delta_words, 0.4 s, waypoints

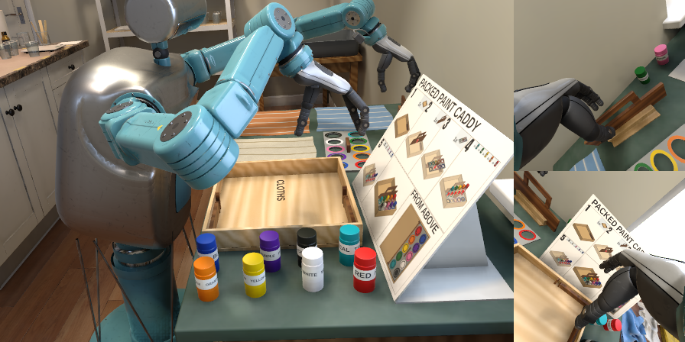R 119 306 822, 0 100 0, 100 0 -3, 96, tips 15 -12 123, 21 106 124, 4 106 125. L 351 339 1194, -1 100 0, -99 -1 17, 48, tips 15 -16 125, 21 -79 125, 4 -79 126. Base. Camera 518, -3 42 90, 100 7 0

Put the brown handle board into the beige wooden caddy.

R right 0 L right 26 down 7 near 5 cw 1 tipright 1 close 11t500496500i500506500m500506500 B500500500
